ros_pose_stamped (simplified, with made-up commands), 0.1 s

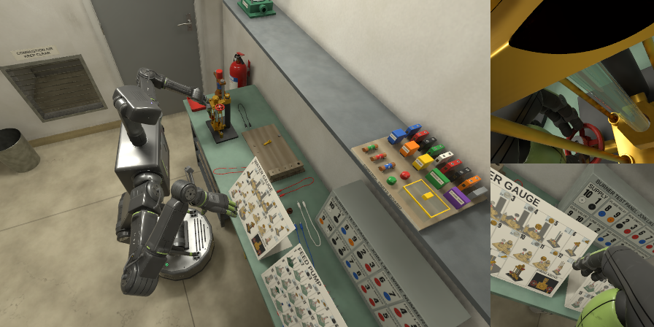R 304 -314 1205, -1 0 -100, 100 0 -1, 96, tips 15 -12 123, 21 106 124, 4 106 125, -13 107 122, -28 104 102. L 365 554 914, -1 1 -100, -88 -48 1, 24, tips 15 -27 124, 23 -66 125, 6 -66 125, -10 -40 66, -22 -39 60. Base. Camera 285 -773 2114, 14 59 -80, 98 -18 4
right_pose: {position: {x: 0.3038, y: -0.3142, z: 1.2052}, orientation: {x: -0.705, y: -0.709, z: 0.003, w: 0.000}}
right_gripper: {position: 0.0960}
right_thumb: {thumb_x: 0.0150, thumb_y: -0.0121, thumb_z: 0.1231}
right_index: {index_x: 0.0211, index_y: 0.1057, index_z: 0.1242}
right_middle: {middle_x: 0.0040, middle_y: 0.1063, middle_z: 0.1253}
right_ring: {ring_x: -0.0125, ring_y: 0.1067, ring_z: 0.1216}
right_little: {little_x: -0.0281, little_y: 0.1044, little_z: 0.1022}
left_pose: {position: {x: 0.3649, y: 0.5540, z: 0.9137}, orientation: {x: 0.861, y: -0.508, z: -0.008, w: 0.000}}
left_gripper: {position: 0.0238}
left_thumb: {thumb_x: 0.0150, thumb_y: -0.0275, thumb_z: 0.1243}
left_index: {index_x: 0.0234, index_y: -0.0662, index_z: 0.1254}
left_middle: {middle_x: 0.0058, middle_y: -0.0663, middle_z: 0.1250}
left_ring: {ring_x: -0.0098, ring_y: -0.0401, ring_z: 0.0656}
left_little: {little_x: -0.0215, little_y: -0.0390, little_z: 0.0596}
base: {forward: 0.0000, left: 0.0000, turn_left: 0.000}

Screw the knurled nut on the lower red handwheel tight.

right_pose: {position: {x: 0.3037, y: -0.3141, z: 1.2053}, orientation: {x: -0.705, y: -0.709, z: 0.004, w: 0.001}}
right_thumb: {thumb_x: 0.0149, thumb_y: -0.0120, thumb_z: 0.1231}
left_pose: {position: {x: 0.3650, y: 0.5543, z: 0.9139}, orientation: {x: 0.861, y: -0.508, z: -0.008, w: 0.000}}
left_gripper: {position: 0.0186}
left_thumb: {thumb_x: 0.0150, thumb_y: -0.0325, thumb_z: 0.1243}
left_index: {index_x: 0.0234, index_y: -0.0613, index_z: 0.1253}
left_middle: {middle_x: 0.0058, middle_y: -0.0623, middle_z: 0.1250}
left_ring: {ring_x: -0.0099, ring_y: -0.0399, ring_z: 0.0660}
left_little: {little_x: -0.0209, little_y: -0.0395, little_z: 0.0592}
base: {forward: 0.0000, left: -0.0001, turn_left: 0.000}
